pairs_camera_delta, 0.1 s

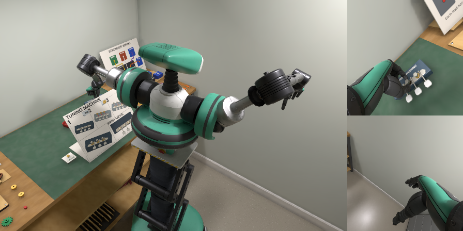R 564 -70 1210, -5 78 62, 50 -52 69, 96, tips 15 -12 123, 21 106 124, 4 106 125, -13 107 122, -28 104 102. L -573 -130 1777, -5 79 61, 70 47 -54, 6, tips 14 -33 124, 16 -62 125, 6 -45 63, -10 -43 57, -22 -41 51. Base. Camera 1092, 5 -78 -62

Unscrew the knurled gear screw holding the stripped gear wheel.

R: position x=+0 y=+0 z=+0 | L: position x=-1 y=+1 z=-2 rotation rx=-1.0 ry=+13.9 rz=+10.6 grip=+2 thumb thumb_x=+1 thumb_y=+2 thumb_z=+0 index index_x=-1 index_y=-1 index_z=+0 middle middle_x=+0 middle_y=+1 middle_z=+4 ring ring_x=+0 ring_y=+1 ring_z=+5 little little_x=+0 little_y=+1 little_z=+4 | base forward=+0 left=+0 turn_left=+0.0
